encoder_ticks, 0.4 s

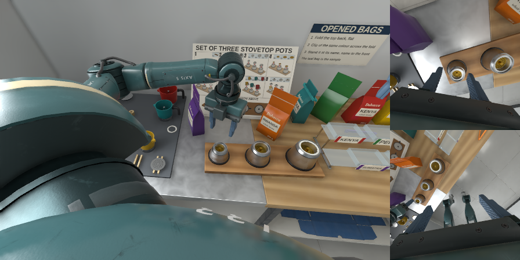R joints 121 17 -99 77 -62 97 -121, 478 -54 376, 0 0 -100, 0 -100 0, 110. L joints 60 58 -62 112 -104 96 61, 424 270 129, 2 -1 -100, 21 -98 1, 58. Torso joints 390. Base. Head 45 47. Camera 86 56 538, 48 48 -73, 71 -71 0
3420,2241,924,2922,1347,3154,676,110,2726,2708,1347,3319,859,3145,2743,58,390,0,0,2048,2560,2582

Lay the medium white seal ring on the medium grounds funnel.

3421,2242,924,2923,1347,3155,676,110,2639,2946,1377,3437,915,3041,2679,58,390,0,0,2048,2560,2582
